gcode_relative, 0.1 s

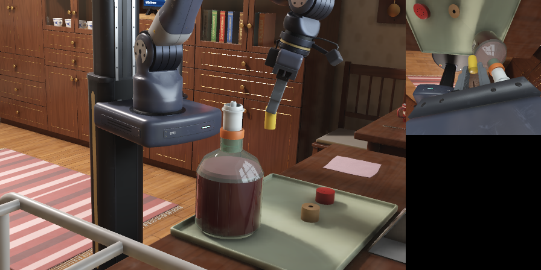R 557 -66 262, -21 -16 -96, 60 -80 0, 22. Base. Camera 1253 -870 490, -72 64 -27, 65 76 3

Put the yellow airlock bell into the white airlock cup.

G91 G1 X-2.0 Y-11.8 Z18.6 A0.0 B0.0 C0.0 S0.0
